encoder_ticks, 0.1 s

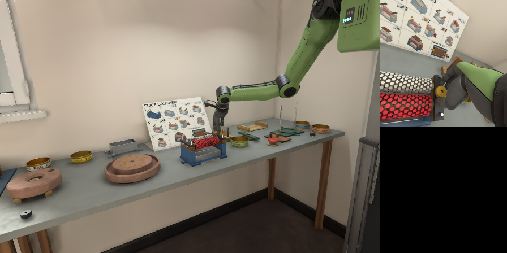R joints 4 33 84 -88 90, 415 -480 124, 1 7 -100, -4 -100 -7, 30, tips 15 24 124, 24 69 125, 6 69 125, -10 40 63. Torso joints 893. Base. Camera 627 599 438, -6 -97 -25, -100 8 -5
2096,2426,3004,1042,3073,30,15,24,124,24,69,125,6,69,125,-10,40,63,893,0,0,2048

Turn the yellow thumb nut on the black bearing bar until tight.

1986,2466,3086,1239,2873,30,14,25,124,23,69,125,6,69,125,-10,40,65,893,0,0,2048
